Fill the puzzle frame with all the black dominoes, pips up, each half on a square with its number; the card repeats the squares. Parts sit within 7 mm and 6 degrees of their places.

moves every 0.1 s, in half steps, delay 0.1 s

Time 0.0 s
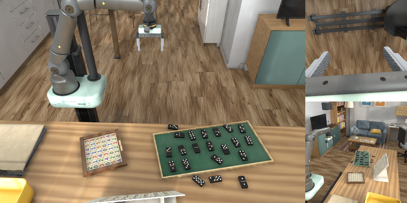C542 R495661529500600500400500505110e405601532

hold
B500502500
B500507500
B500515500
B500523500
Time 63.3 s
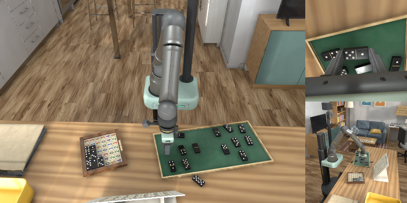C542 R510718412500600500503500600050e520604483

R391500517500544500500
R391500517500546500500
R393500516501546502500
R393500516501546502500
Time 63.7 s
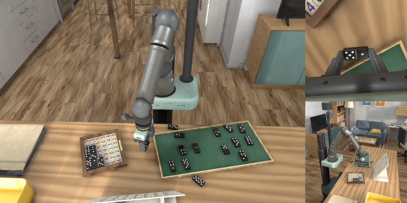C542 R485718416500600500538500593050e513604482

R393500516500546500500
R393500516498546501500
R393500516498546501500
R393500516500546500500
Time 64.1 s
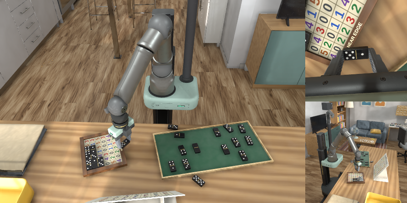C542 R462718420500600500568500573050e506607478

R391500517500546500500
R393502516501542502500
R397506515501538502500
R414510512500530500500
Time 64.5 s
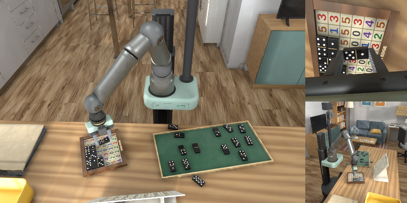C542 R435719424500600500590500543050e494614470

R434516511498520501500
R461516505498512501500
R484508500
hold
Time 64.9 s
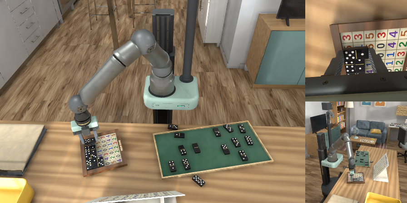C542 R422722426500600500596500529050e489618467

hold
R501504502
R499508503
R498510501
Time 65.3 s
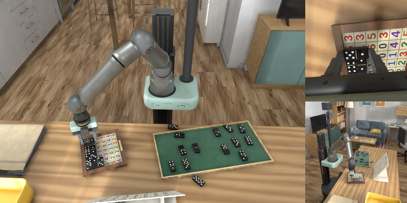C542 R422722426500600500596500530050e488618467

R500510500
R501514497
R501518495
R500514496
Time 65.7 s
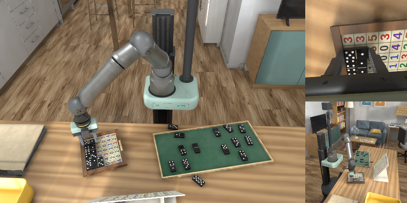C542 R422725426500600500596500530050e488619466

R496506498
hold
hold
hold
